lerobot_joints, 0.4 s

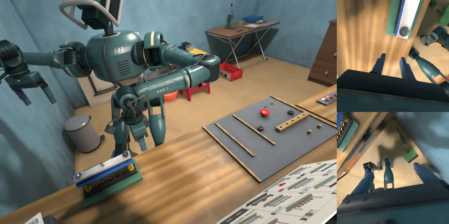R joints 128 65 -102 126 -64 99 -119, 329 -255 310, 0 0 -100, 0 -100 0, 110. L joints 89 45 -90 107 89 -89 4, 441 174 158, 0 -1 -100, -86 -52 0, 40. Torso joints 320. Base. Camera 858 372 623, -79 -14 -60, -8 99 -13
{"right_j1.pos": 127.9, "right_j2.pos": 65.4, "right_j3.pos": -102.3, "right_j4.pos": 125.6, "right_j5.pos": -64.4, "right_j6.pos": 99.0, "right_j7.pos": -119.5, "right_grip.pos": 100, "left_j1.pos": 89.0, "left_j2.pos": 44.6, "left_j3.pos": -90.3, "left_j4.pos": 107.3, "left_j5.pos": 89.0, "left_j6.pos": -88.8, "left_j7.pos": 3.8, "left_grip.pos": 36, "t1.pos": 320.1, "forward.pos": 0.0, "left.pos": 0.0, "turn_left.pos": 0.0}

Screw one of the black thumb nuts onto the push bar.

{"right_j1.pos": 127.9, "right_j2.pos": 65.4, "right_j3.pos": -102.3, "right_j4.pos": 125.5, "right_j5.pos": -64.4, "right_j6.pos": 99.1, "right_j7.pos": -119.5, "right_grip.pos": 100, "left_j1.pos": 86.1, "left_j2.pos": 63.2, "left_j3.pos": -90.1, "left_j4.pos": 116.1, "left_j5.pos": 87.0, "left_j6.pos": -87.4, "left_j7.pos": -5.9, "left_grip.pos": 36, "t1.pos": 320.1, "forward.pos": 0.0, "left.pos": 0.0, "turn_left.pos": 0.0}
